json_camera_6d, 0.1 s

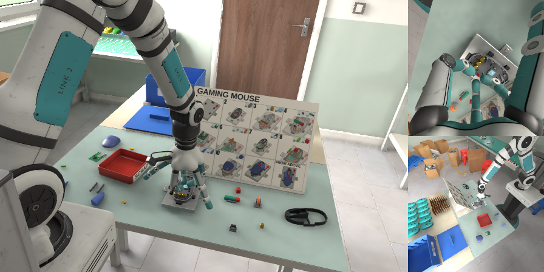R -60 153 934, -6 86 50, 50 -41 77, 17, tips 0 -16 132, 112 -36 129, 9 13 133, -10 13 132, -105 -34 136. Base. Camera 659, 7 -86 -50
{"arm": {"position": [-0.060, 0.153, 0.934], "rotation": [-0.866, -0.297, 0.403, 0.497, -0.407, 0.766], "gripper": 0.017, "thumb": [0.000, -0.016, 0.132], "index": [0.112, -0.036, 0.129], "middle": [0.009, 0.013, 0.133], "ring": [-0.010, 0.013, 0.132], "little": [-0.105, -0.034, 0.136]}, "base": [0.000, 0.000, 0.000]}

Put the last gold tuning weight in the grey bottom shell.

{"arm": {"position": [-0.054, 0.153, 0.932], "rotation": [-0.859, -0.302, 0.413, 0.508, -0.403, 0.761], "gripper": 0.017, "thumb": [0.000, -0.018, 0.132], "index": [0.112, -0.036, 0.129], "middle": [0.010, 0.014, 0.133], "ring": [-0.010, 0.014, 0.132], "little": [-0.109, -0.036, 0.132]}, "base": [0.000, 0.000, 0.000]}
